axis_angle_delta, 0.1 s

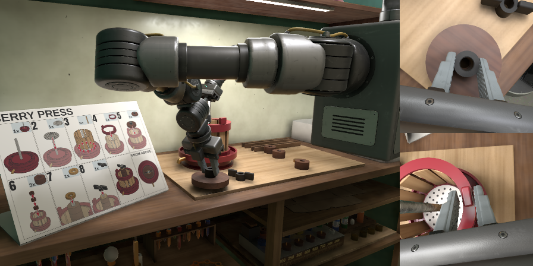R 694 88 1003, -2 61 -79, 100 2 0, 23. L 421 242 868, 17 -45 -88, -94 -35 0, 31. Base. Camera -278 831 1169, 77 -60 -20, -61 -79 2

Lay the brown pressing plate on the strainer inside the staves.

right position: -0.1 -2.3 1.9; rotation: -0.31 0.17 -0.94 4.4
left position: 1.0 -1.4 4.4; rotation: 0.44 -0.90 -0.03 0.1; gripper: 0.0
